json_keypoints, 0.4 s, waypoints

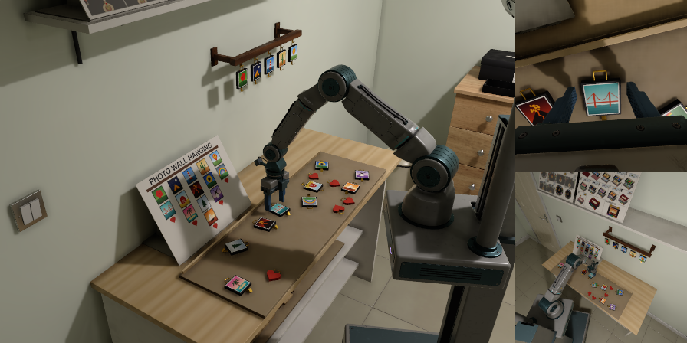R 551 -215 39, 0 0 -100, -54 -84 0, 71. Base. Camera 388 1290 1061, 13 -85 -50, -99 -14 -1
{"arm": {"points": [551.1, -215.7, 158.9, 575.2, -177.2, 38.9, 526.0, -253.5, 38.9]}, "base": [0.0, 0.0, 0.000]}

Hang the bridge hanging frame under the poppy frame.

{"arm": {"points": [550.7, -215.9, 145.4, 574.9, -177.5, 25.4, 525.7, -253.7, 25.5]}, "base": [-0.1, 0.0, 0.000]}
